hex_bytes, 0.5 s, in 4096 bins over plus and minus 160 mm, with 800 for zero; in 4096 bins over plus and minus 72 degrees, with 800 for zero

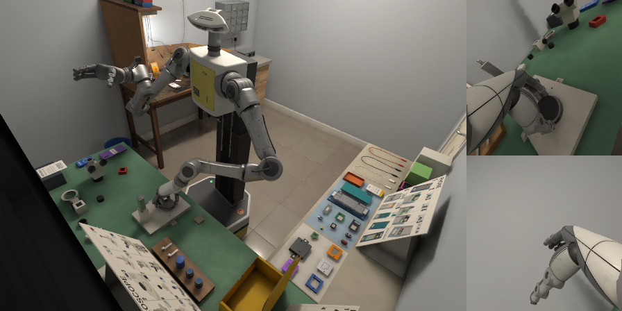R -509 401 933, -6 -4 -100, -96 -27 6, 104, tips 9 -10 133, 25 112 135, 7 113 135, -11 113 131. L -244 919 772, -2 100 -1, 95 2 30, 54, tips 13 -15 134, 26 -85 136, 7 -86 135, -11 -46 60. Base. Camera 956, 4 62 78, 100 -7 0

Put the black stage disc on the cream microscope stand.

8008008008008008000008008008008008008008008008008008008008008008008008008006E97F687E8078087AE8028007B1806800800800800800800
